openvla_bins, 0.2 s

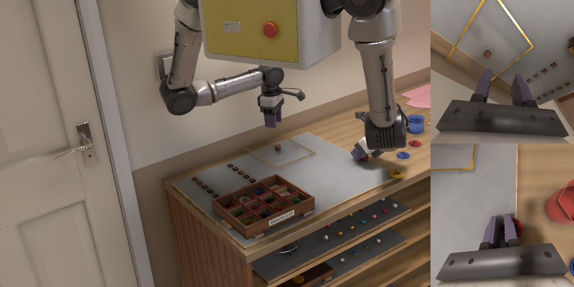R 489 35 1733, -36 48 80, 76 -35 55, 12. L 203 -79 1777, 11 90 43, -45 43 -79, 40. Base. Camera 864, -11 -90 -43

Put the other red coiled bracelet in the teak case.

128 128 128 128 128 128 18 128 128 128 128 128 128 109 128 128 128
